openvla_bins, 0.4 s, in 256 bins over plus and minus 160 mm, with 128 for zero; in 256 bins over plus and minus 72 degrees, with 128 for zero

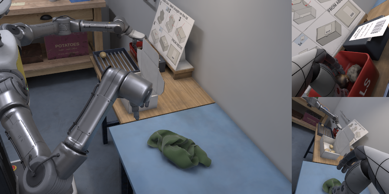R -29 47 1017, -2 71 71, 16 -70 70, 43, tips 14 21 134, 25 81 136, 6 81 135, -11 81 131. L -24 -305 1855, 18 73 66, -98 5 21, 36, tips 14 -21 134, 25 -70 136, 7 -78 135, -12 -74 131. Base. Camera 924, 4 -80 -60

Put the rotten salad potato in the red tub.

128 128 128 128 128 128 107 128 128 128 128 128 128 128 128 128 128 128 128 128 128 128 128 128 128 95 128 136 129 129 123 129 128 126 128 128 126 128 128 128 128
